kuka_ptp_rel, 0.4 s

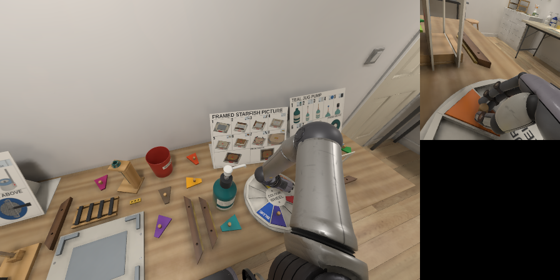R joints 112 38 -2 100 75 58 35, 365 -477 37, 35 -45 -82, -78 -63 2, 8, tips 12 29 104, 20 49 105, 5 51 105, -8 32 50. Torso joints 804. Base. Camera 128 -26 699, 67 -21 -71, -30 -95 0

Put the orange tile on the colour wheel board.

PTP_REL {A1 0.00, A2 -0.02, A3 0.03, A4 -0.04, A5 0.05, A6 0.01, A7 -0.05}
GRIP(19.5)
SET_thumb({thumb_x -0.8, thumb_y -11.2, thumb_z 2.1})
SET_index({index_x 1.0, index_y 9.3, index_z 1.0})
SET_middle({middle_x 0.2, middle_y 8.1, middle_z 1.0})
